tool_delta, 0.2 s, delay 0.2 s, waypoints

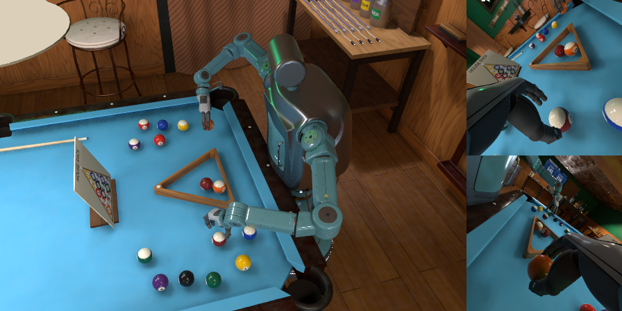R -107 1198 1492, 10 98 -17, -5 -17 -98, 51, tips 14 14 124, 21 80 125, 4 80 125. L -40 1221 896, 0 100 -1, 72 -1 -69, 63, tips 15 -7 124, 21 -86 125, 4 -86 125. Base. Camera 2063, 1 68 73, 100 -1 0

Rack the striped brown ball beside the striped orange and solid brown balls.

R521590516492509468486t500514498i500491499m500494499 L500500503500500500501t500501500i500500500m500500500 B500500500
